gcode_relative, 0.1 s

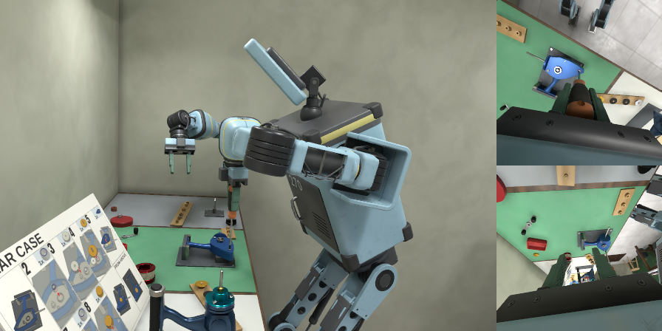R 470 -288 230, 1 56 -83, -100 2 -1, 48. L 355 41 199, -1 0 -100, -4 100 0, 32. Base. Camera 660 1098 540, -30 -93 -19, -95 30 7

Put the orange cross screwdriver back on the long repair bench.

T2 G91 G1 X4.1 Y-0.7 Z10.0 A-1.1 B0.0 C2.0 S0.0
